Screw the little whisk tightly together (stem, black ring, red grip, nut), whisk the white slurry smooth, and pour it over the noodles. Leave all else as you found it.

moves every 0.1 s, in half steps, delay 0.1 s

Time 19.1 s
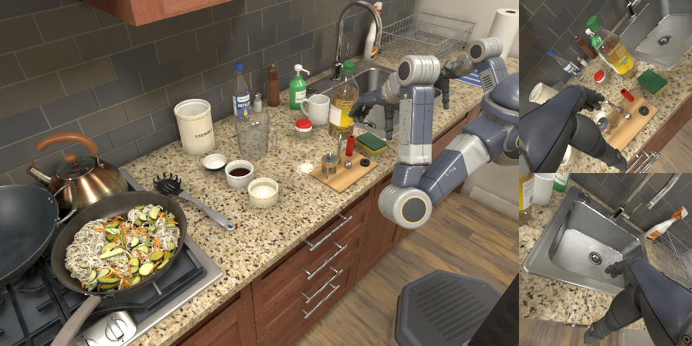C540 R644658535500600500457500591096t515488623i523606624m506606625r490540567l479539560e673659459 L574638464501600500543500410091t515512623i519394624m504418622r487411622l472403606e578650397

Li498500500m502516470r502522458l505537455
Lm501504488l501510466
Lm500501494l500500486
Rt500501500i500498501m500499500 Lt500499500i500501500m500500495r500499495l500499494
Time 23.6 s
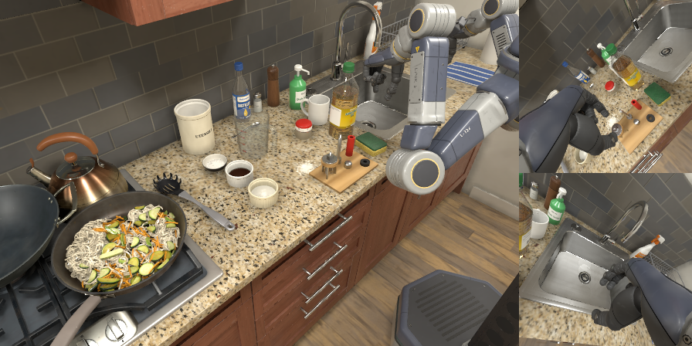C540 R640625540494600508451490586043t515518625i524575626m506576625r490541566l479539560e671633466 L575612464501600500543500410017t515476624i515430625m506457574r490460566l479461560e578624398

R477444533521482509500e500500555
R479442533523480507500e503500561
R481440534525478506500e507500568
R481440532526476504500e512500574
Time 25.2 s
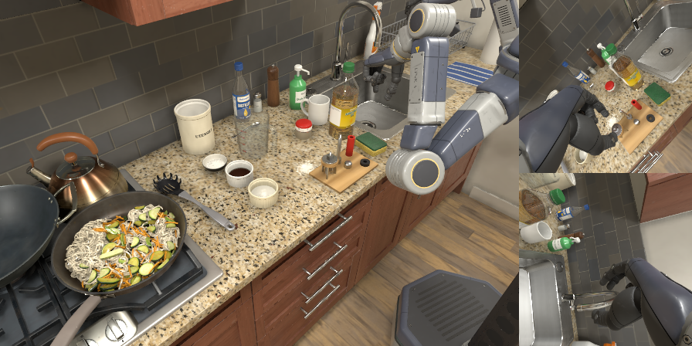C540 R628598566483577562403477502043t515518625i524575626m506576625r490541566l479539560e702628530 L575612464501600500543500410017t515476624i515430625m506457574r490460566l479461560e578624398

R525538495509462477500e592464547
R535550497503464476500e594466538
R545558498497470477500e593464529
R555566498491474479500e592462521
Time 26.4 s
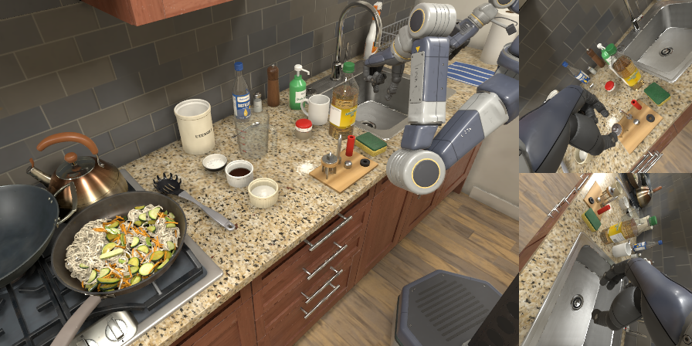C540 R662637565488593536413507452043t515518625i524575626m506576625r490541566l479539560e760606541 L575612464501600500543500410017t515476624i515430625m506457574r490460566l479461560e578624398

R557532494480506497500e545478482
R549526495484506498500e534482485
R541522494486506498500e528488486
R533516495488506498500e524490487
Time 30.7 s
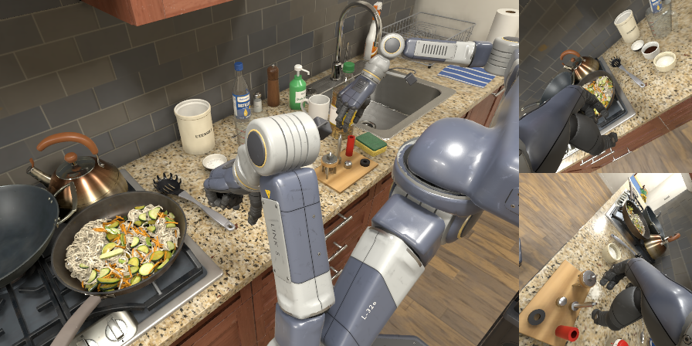C540 R561648483488599513425500434043t515518625i524575626m506576625r490541566l479539560e660600483 L489612359501600500567499425017t515476624i515430625m506457574r490460566l479461560e510624296

L503502496
L502506498500498498500
L502514498499494494500
L501524496499492492500e515508492
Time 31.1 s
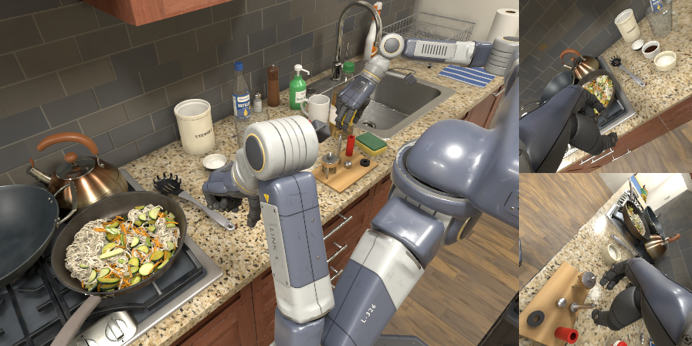C540 R561648482488598513425500433043t515518625i524575626m506576625r490541566l479539560e660600483 L489613358501600500567499426017t515476624i515430625m506457574r490460566l479461560e511625296

L501534492499490490500e524512487
L503540490498488486500e524516487
L505548491498486484500e530520488
L507556491499484482500e536524487
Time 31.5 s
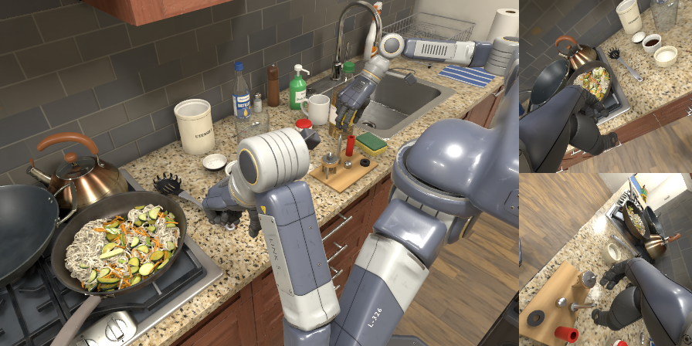C540 R561648482488598513425500434043t515518625i524575626m506576625r490541566l479539560e660600482 L489620357510599499572492431017t515476624i515430625m506457574r490460566l479461560e515628293

L511562492499482480500e542528488
L517568492501482478500e548530491
L523572495501480478500e552532491
L529576498501480476500e553532495
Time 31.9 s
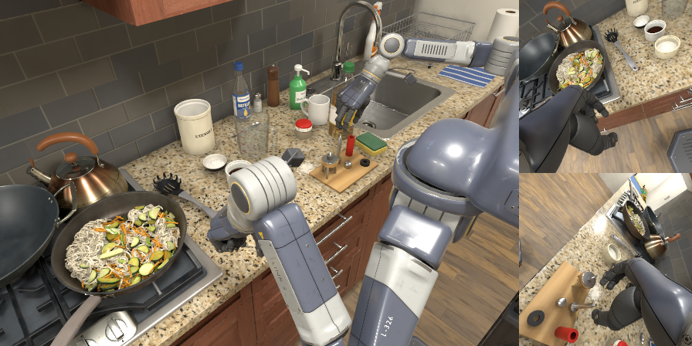C540 R561648482488598513425500434043t515518625i524575626m506576625r490541566l479539560e660600482 L492634355526597501578480441017t515476624i515430625m506457574r490460566l479461560e525634291

L534578503502480474500e557532498
L539578510504480474500e558532504
L546574517506482475500e559532508
L551570525506482475500e559532514
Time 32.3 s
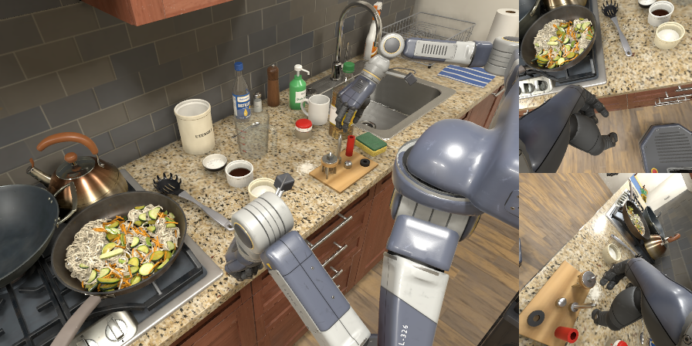C540 R561647482488598513425500434043t515518625i524575626m506576625r490541566l479539560e660600483 L499652357544589508581465453017t515476624i515430625m506457574r490460566l479461560e538641290

L554566534507482477500e558532520
L556558544509484479500e557532524
L559550553511486479500e552532530
L558540561513488480500e548530535
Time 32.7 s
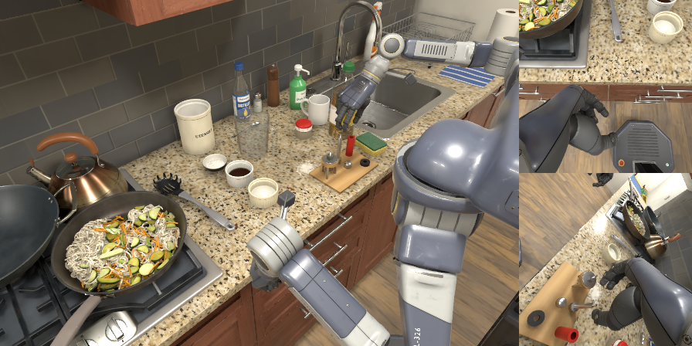C540 R561648482488598513425500434043t515518625i524575626m506576625r490541566l479539560e660600483 L512666365558579520579452461017t515476624i515430625m506457574r490460566l479461560e551649295

L555528568515488482500e543530540
L550516574516490486500e538528544
L546508575518490488500e536524546
L540500576518488486500e530522547
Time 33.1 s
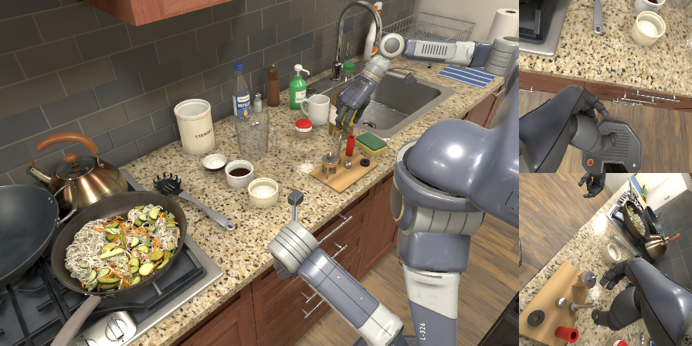C540 R561648482488598513425500434043t515518625i524575626m506576625r490541566l479539560e660600483 L524672381566567534575446462017t515476624i515430625m506457574r490460566l479461560e562655303

L532492575516486486500e522520546
L526490572514484486500e516518543
L523488568514484486500e515514538
L517486563514484486500e513512534
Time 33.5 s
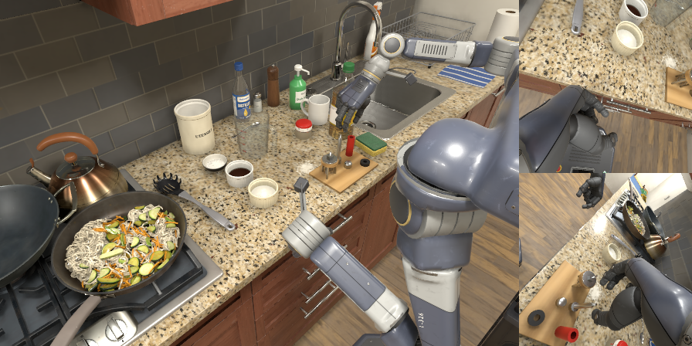C540 R561648483488598513425500434043t515518625i524575626m506576625r490541566l479539560e660600483 L531671399568555549573442463017t515476624i515430625m506457574r490460566l479461560e567660313

L514482557514484486500e508510531
L511480552512486488500e504510531
L509480548512488490500e502508529
L508480544511490492500e501506524
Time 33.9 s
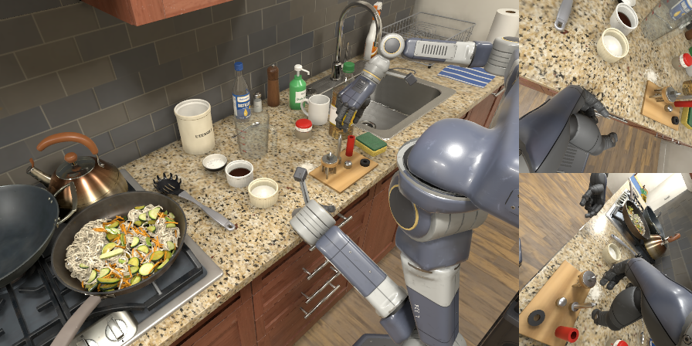C540 R561648483488598513425500434043t515518625i524575626m506576625r490541566l479539560e660600483 L534667413567543561571438466017t515476624i515430625m506457574r490460566l479461560e569662320

L505480535509490493500e499506522
L504482529507492495500e497506520
L503484525507494495500e498504516
L503488519505496497500e498502514
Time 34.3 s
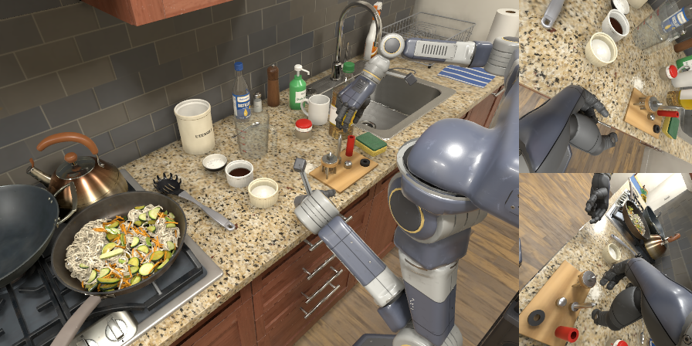C540 R561648483488598513425500434043t515518625i524575626m506576625r490541566l479539560e660600483 L535663422564534569570437467017t515476624i515430625m506457574r490460566l479461560e569663325

L503492510504496499500
L501494506502498498500
hold
hold
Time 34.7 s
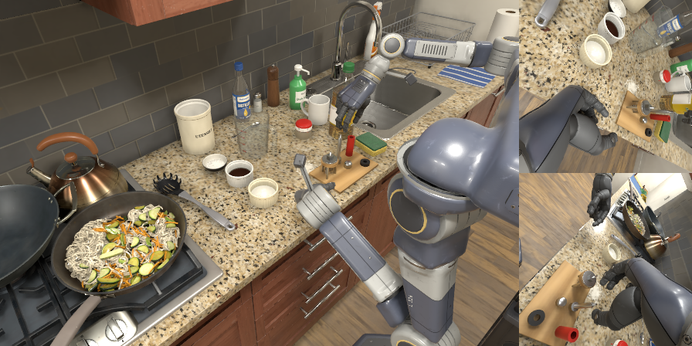C540 R561648483488598513425500434043t515518625i524575626m506576625r490541566l479539560e660600482 L536660426563531571569436467017t515476624i515430625m506457574r490460566l479461560e568664326

hold
hold
hold
L499500496
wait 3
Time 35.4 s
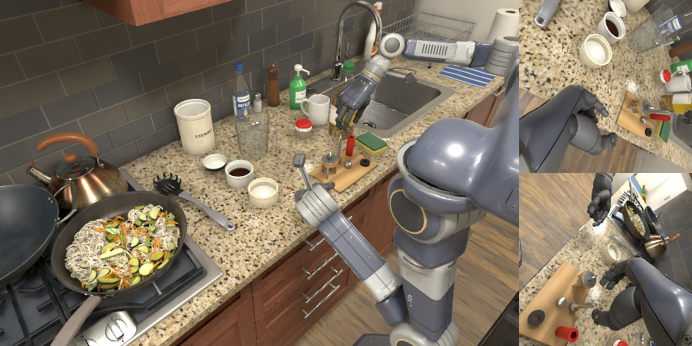C540 R561648483488598513425500434043t515518625i524575626m506576625r490541566l479539560e660600482 L535661426563531571569436467017t515476624i515430625m506457574r490460566l479461560e568664327

hold
L500496500502500500500
L501492504
L503488510504498501500
L502484516506498501500
L503480521508498501500
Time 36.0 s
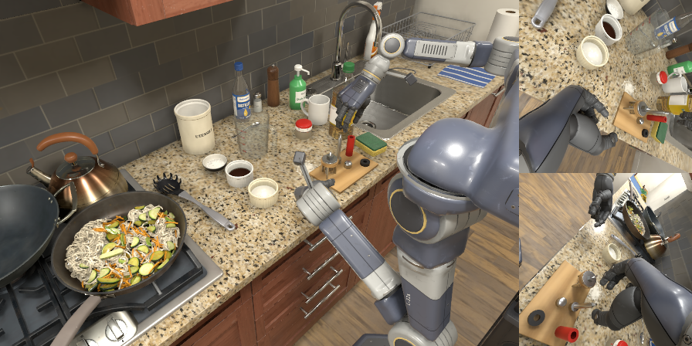C540 R561648483488598513425500434043t515518625i524575626m506576625r490541566l479539560e660600482 L536659428562530572570437466017t515476624i515430625m506457574r490460566l479461560e568664327

L502474527508498503500e494506525
L502466531510498503500
L499462534512496504500
L503458537511498506500
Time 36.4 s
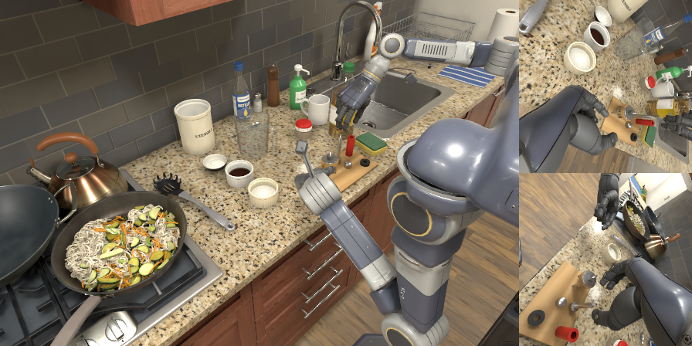C540 R561648483488598513425500434043t515518625i524575626m506576625r490541566l479539560e660600482 L536652434561526575572441463017t515476624i515430625m506457574r490460566l479461560e566665332

L501452536513496506500
L501448536515496508500
L501446536515498510500e469502530
L503444537515498510500e460500529
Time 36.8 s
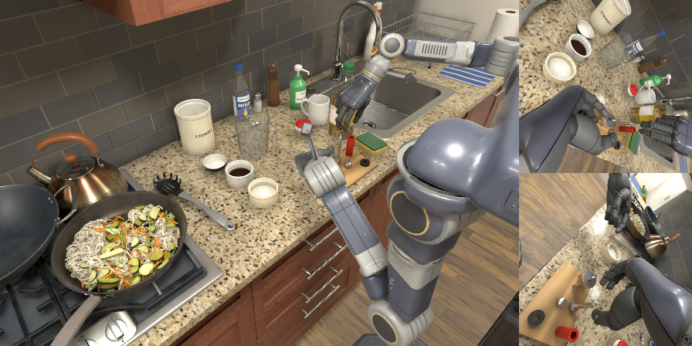C540 R561648483488598513425500434043t515518625i524575626m506576625r490541566l479539560e660600482 L536642443558522579575449459017t515476624i515430625m506457574r490460566l479461560e561666338

L499442534516496512500e454498526
L506444531514498514500e452496524
L506448527514498516500e449494519
L507452523514500518500e445492514
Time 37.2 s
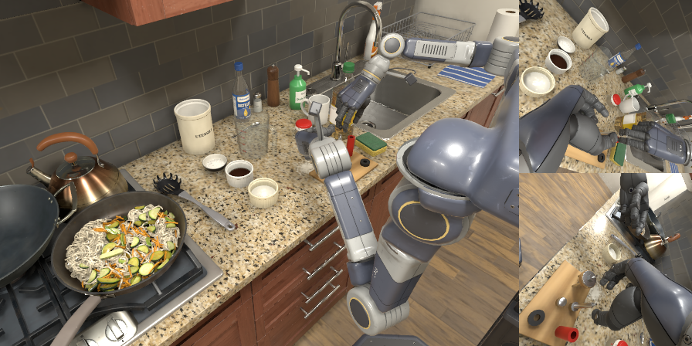C540 R561648483488598513425500434043t515518625i524575626m506576625r490541566l479539560e660600482 L536629452554519582581462456017t515476624i515430625m506457574r490460566l479461560e552665344

L509460520512500518500e444490510
L512468516509500520500e441486504
L512478512507502519500e440482498
L511488508505502519500e441480492
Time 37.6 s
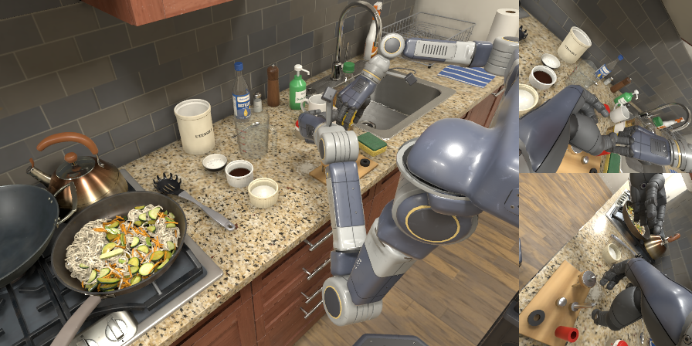C540 R561648483488598513425500434043t515518625i524575626m506576625r490541566l479539560e660600482 L538621456551520584585478453017t515476624i515430625m506457574r490460566l479461560e540663346

L512498504503502519500e441478486
L512508500501502520500e444476482
L511520495499504518500e445476476
L509530491497504518500e447474472
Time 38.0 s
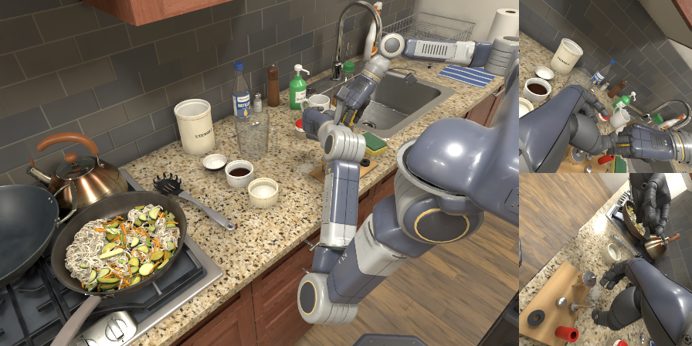C540 R561648483488598513425500434043t515518625i524575626m506576625r490541566l479539560e660600482 L540622458549526583587492451017t515476624i515430625m506457574r490460566l479461560e527658343

L508536489496504516500e452472471
L506540485494504513500e458470470
L505546480490504513500e462470466
L503550478490504511500e466470467
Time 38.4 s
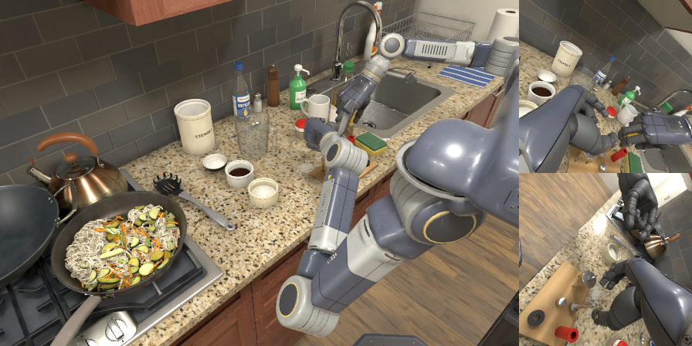C540 R561648483488598513425500434043t515518625i524575626m506576625r490541566l479539560e660600482 L541631455548535581586499449017t515476624i515430625m506457574r490460566l479461560e517653337

L501550476491504509500e470472467
L499548476491504509500e474474470
L499544476491504507500e477474475
L499540476489502505500e481478477
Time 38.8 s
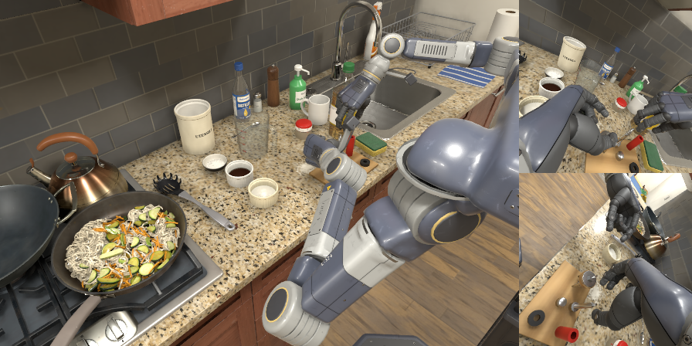C540 R561648483488598513425500434043t515518625i524575626m506576625r490541566l479539560e660600482 L541643450547543577585502447017t515476624i515430625m506457574r490460566l479461560e511647329

L501534476492502503500e487482480
L501528480493502503500e488484482
L500522484496502501500e492488489
L499514490496502501500e493492493
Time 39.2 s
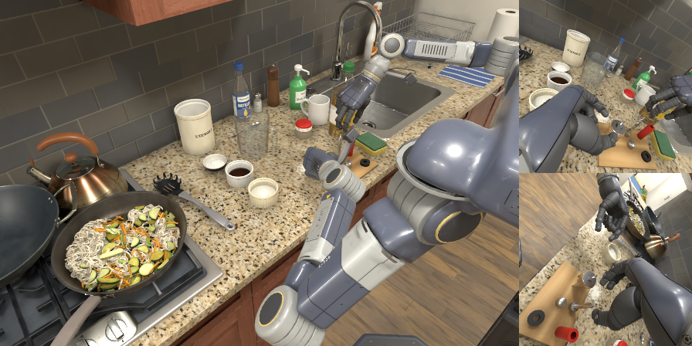C540 R561648483488598513425500434043t515518625i524575626m506576625r490541566l479539560e660600482 L541650446547549573584500446017t515476624i515430625m506457574r490460566l479461560e508643324

L501506494e496494499
Le498496502
hold
L500500498
hold
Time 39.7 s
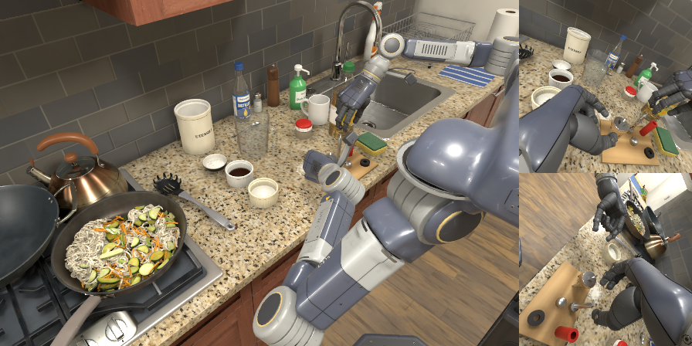C540 R561648483488598513425500434043t515518625i524575626m506576625r490541566l479539560e660600482 L541652445548550572584500445017t515476624i515430625m506457574r490460566l479461560e507642323

R498506500t500506500i500494500m500495500 L499506504
R491524507 L499520520
R486540514t500506500i500494500m500495500 L497536538
R481550518t500505500i500494500m500495500 L492552555e516526543
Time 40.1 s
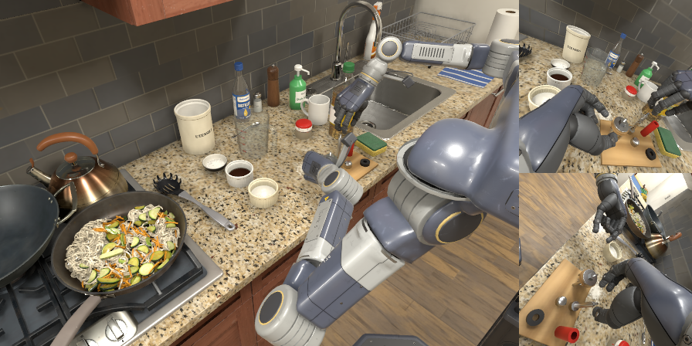C540 R560651484488598513425500434033t515523625i524570626m506571625r490541566l479539560e659601483 L541655448548550572583500445017t515476624i515430625m506457574r490460566l479461560e508643325

R482552516t500505500i500494500m500495500 L495558564500498500500e519528553
R491548509t500505500i500493500m500495500 L505548563e522528558
R498538502t500506500i500493500m500495500 L514534559e524526558
R501524496t500505500i500493500m500495500 L524516548e521518553
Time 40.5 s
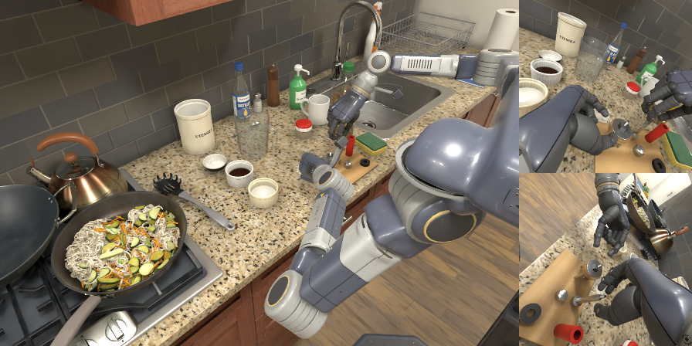C540 R557662487489599513425500434020t515528625i524562626m506565625r490541566l479539560e655607483 L540667462547550572584500445017t515476624i515430625m506457574r490460566l479461560e512649336

R501514496t500506500i500493500m500495500 L527504536e516512545
R500506498t500506500i500493500m500495500 L520500527e511508534
R500502498t500506500i500493500m500495500 L512500516e507504523
Rt500502500i500497499m500495500 L503500507e503502510
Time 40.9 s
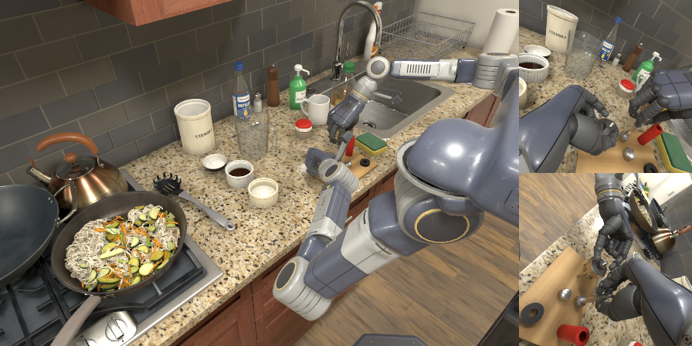C540 R557665487488598513425500433007t515535625i524555627m506559626r490541566l479539560e654609482 L545668470547550572584500445017t515476624i515430625m506457574r490460566l479461560e516652345

Rt500503499i499497499m500499500 Le502500502
Rt500508497i499496498m500498498r500500499l500500499 L501498496
Rt501514495i499496498m500497497r500500497l500500497
R500490498t502513496i500498499m500496498 L500500498
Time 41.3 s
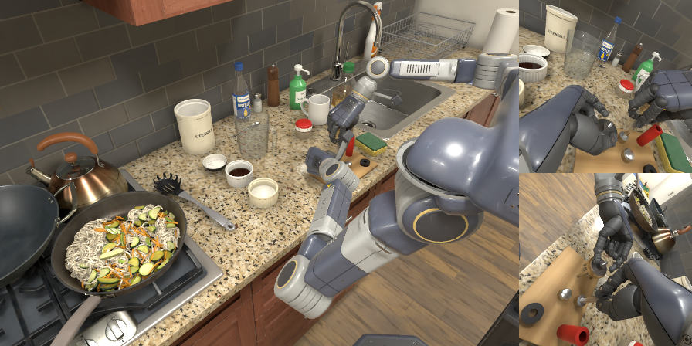C540 R557666487488598513425500434002t514536625i523548625m506558625r490541566l479539559e654609482 L545668471547550573584500446017t515476624i515430625m506457574r490460566l479461560e516652346

R500470498i500501500m500493497r500500497l501500497 L500504498
R499448494502494500500r500500497l501501497e493470509 L500508498
R498428488502484500500t502509497i501503501e486458512 L501508496
R491420480500472500500t502510497m499491496r500500497l500500498 L501506496
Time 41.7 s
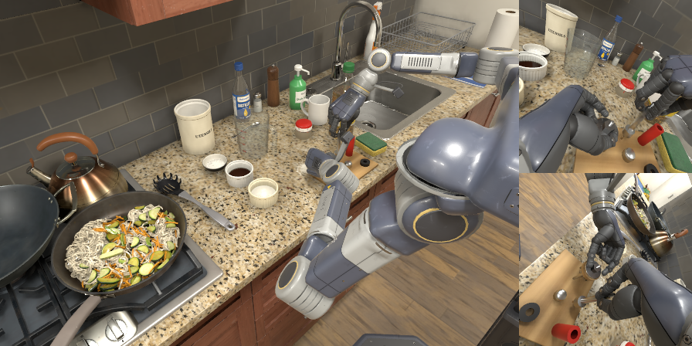C540 R557658487488598513428500431000t514538624i523546624m506559626r490541562l479540555e654606483 L545670471547550573584500446017t515476624i515430625m506457574r490460566l479461560e517652346

R482424471498460500500t502511497l500500498
R477434464500452500500t502512496i500501500m500490495r500500497l500500498
R475448460500452500500t501512496l500501498e438470509 Lt497502500
R475462460500460498500r499501498e441474506
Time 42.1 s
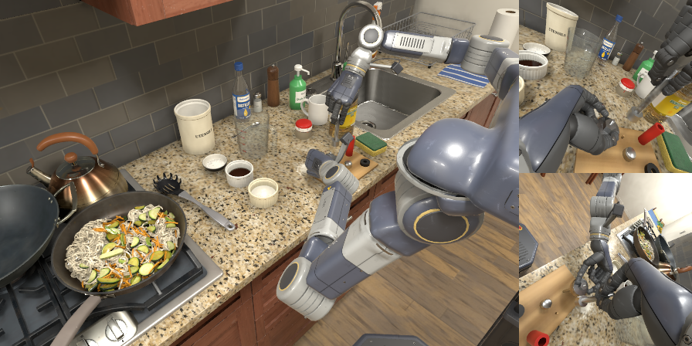C540 R552642480484598509453500412000t515539624i523547624m506558625r491541559l479540553e646599485 L545670471547550573584500446017t517475624i515430625m506457574r490460566l479461560e517653346

R479472463500468498500i499496499m499492497l500501499e445484502 Lt496502500
R482480467500474500500t502512496r500501499l500501499
R487486476500482500500t501508497i499498499m499493497r500501499 Lt495502500
R494492485500490500500m500492496
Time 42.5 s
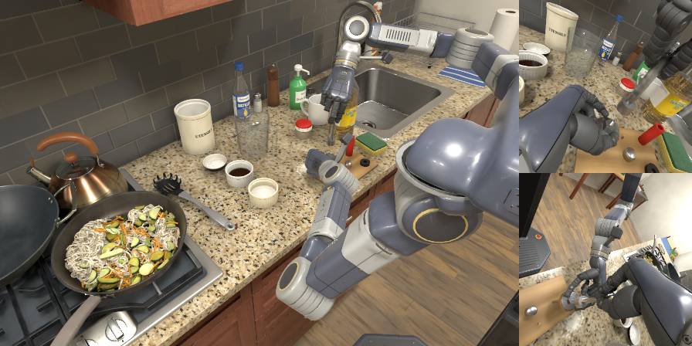C540 R548637473483598505475500403000t515539624i524547625m506559626r490541557l478541551e635595486 L545670471547550573584500446017t517476624i515430625m506457574r490460566l479461560e517653346

Ri499498499r500501499
R501498496 Lt494502500
hold
Lt494502500
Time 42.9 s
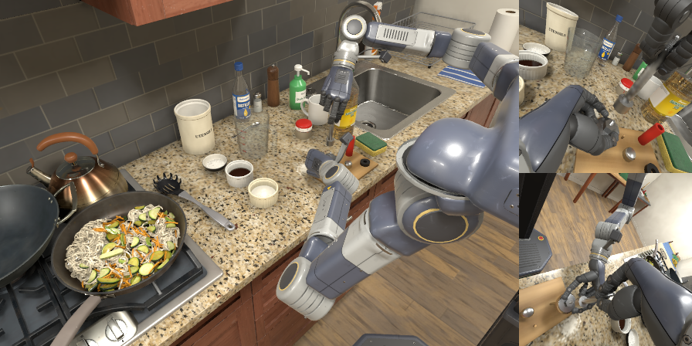C540 R547636471483598504477500403000t515539624i523547624m506558625r490542556l478541551e633595486 L545670471547550573584500446017t517476624i515430625m506457574r490460566l479461560e517653346

R500500498498500498500 Lt493502500
R503506496497500492500
R503510496497500490500
R501512496 Lt493503500
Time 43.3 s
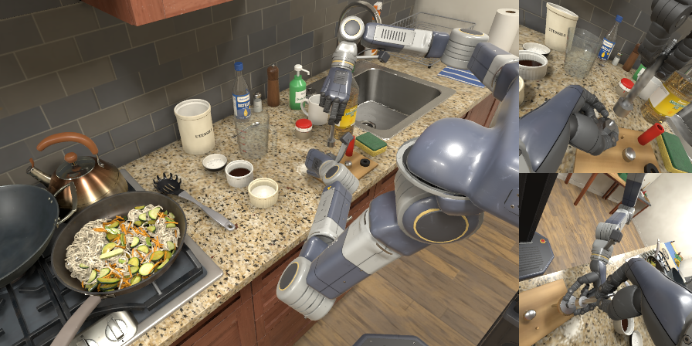C540 R547637471487599503477500403000t515539624i523547624m506558625r490542556l478541551e631595486 L545670471547550573584500446017t516476624i515430625m506457574r490460566l479461560e517653346

R501510496500500498500
R500506498
R500502498 Lt492503500
R502500498
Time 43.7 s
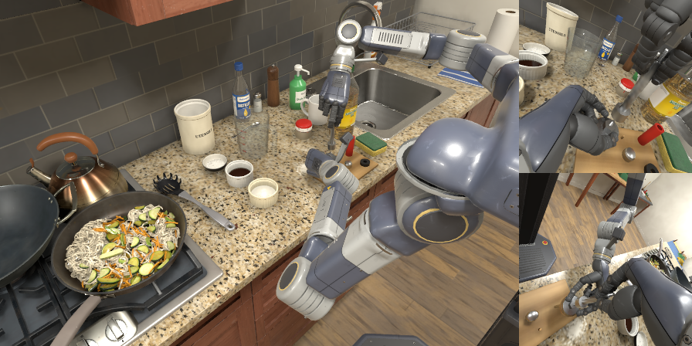C540 R547639471489599502477500403000t515539624i523547624m506558625r490542556l478541551e630596486 L545670471547550573584500446017t516476624i515430625m506457574r490460566l479461560e517653346

R502500498
hold
Lt492503500
Rt502508498
R500502498
R500506498
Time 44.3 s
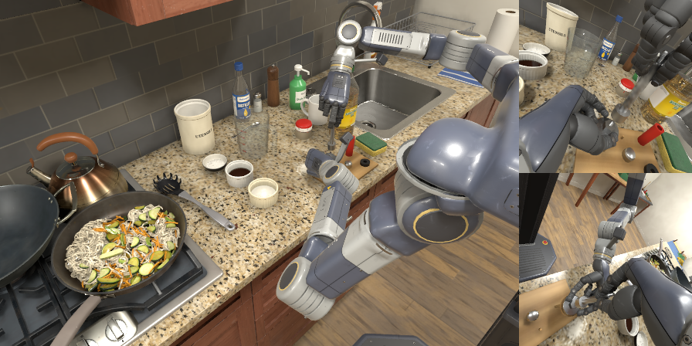C540 R547639471489599502477500403000t515538624i523547624m506558625r490542556l478541551e630596486 L545670471547550573584500446017t516476625i515430625m506457574r490460566l479461560e517653346

R502510498 Lt491503499
R502512498
R500512498
R500510498e500496500
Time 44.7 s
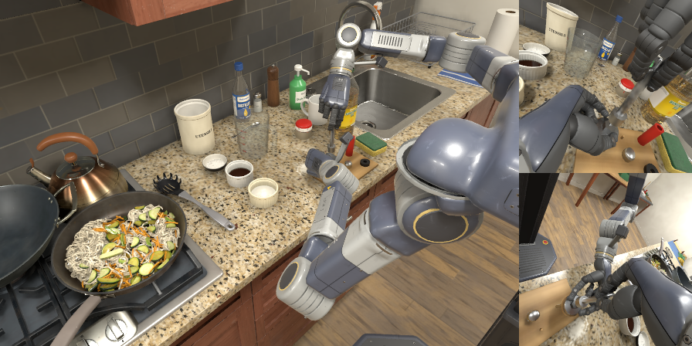C540 R547642471489599502477500403000t515539624i523547625m506558625r490542556l478541551e630597486 L545670471547550573584500446017t515476624i515430625m506457574r490460566l479461560e517653346

R500510498e498498500
R500510498
R500514498t502509497i499497499m500492497 Lt492503500
R502516500t502510497
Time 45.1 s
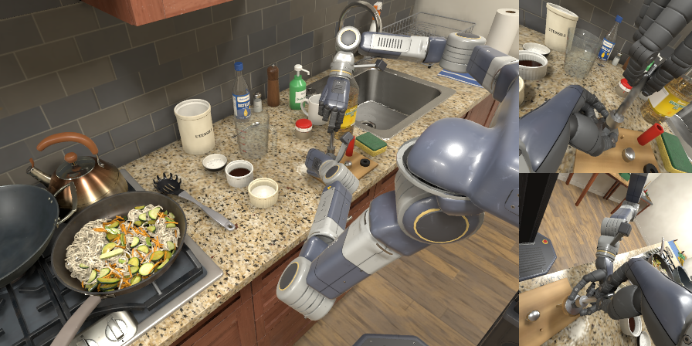C540 R547643471488599502477500403000t515538624i523547624m506558625r490542556l478541551e630597486 L545670471547550573584500446017t515476624i515430625m506457574r490460566l479461560e517653346

R502514500t502512496i499496498m500492497
hold
hold
R502504502i498497499
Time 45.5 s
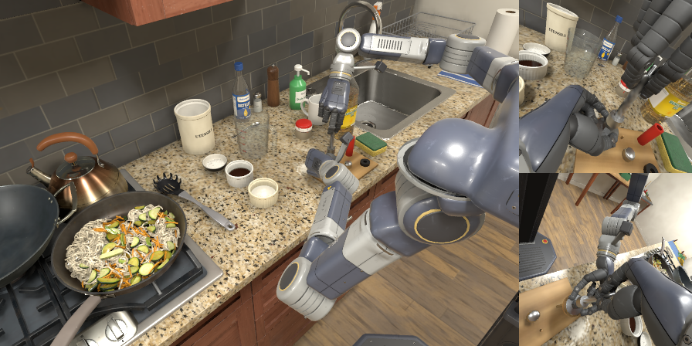C540 R547644471488599502477500403000t515539624i524547624m506558625r490542556l478541551e630598486 L545669471547550573584500446018t515476624i515430625m506457574r490460566l479461560e517653346

R504500503
R502496500
R502490500
R502488498t502509497i499497499
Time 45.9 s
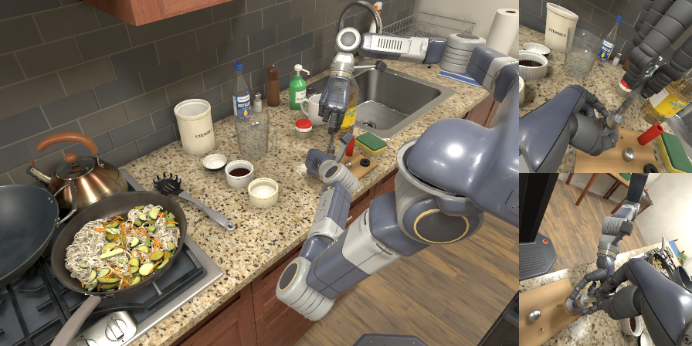C540 R547644471489599502477500403000t515539624i523547625m506558625r490542556l478541551e630598486 L545669471547550573584500446018t515477624i515430625m506457574r490460566l479461560e517653346

R502488498t502507498i499498499m500493497 Lt493502500
hold
Rm499492496
Rt502509497
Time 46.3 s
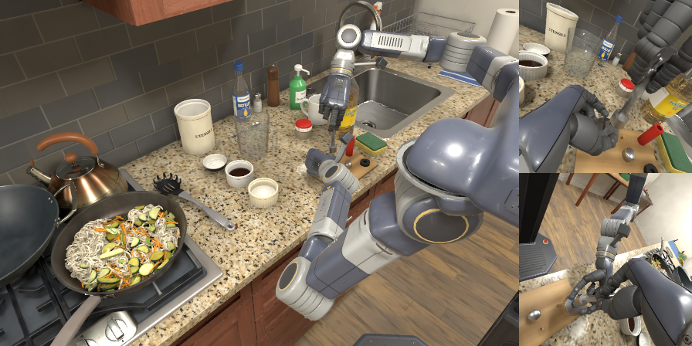C540 R548642471489599502477500403000t515538625i523546624m506558625r490542556l478541551e630597486 L545669471547550573584500446018t515477624i515430625m506457574r490460566l479461560e517652346

hold
R500498498502500500500
R498496498508500503500
R496492497512500504500
